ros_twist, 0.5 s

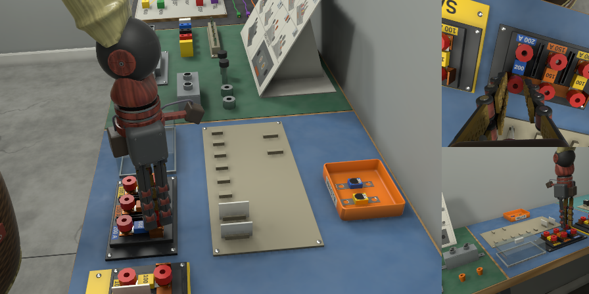R 482 39 60, 0 0 -100, -50 86 0, 23. Camera 696 -511 583, -15 81 -57, 99 15 -4

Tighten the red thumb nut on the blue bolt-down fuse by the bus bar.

twist: {linear: {x: 0.001, y: 0.001, z: 0.001}, angular: {x: 0.00, y: -0.01, z: 0.26}}
gripper: {position: 0.038}
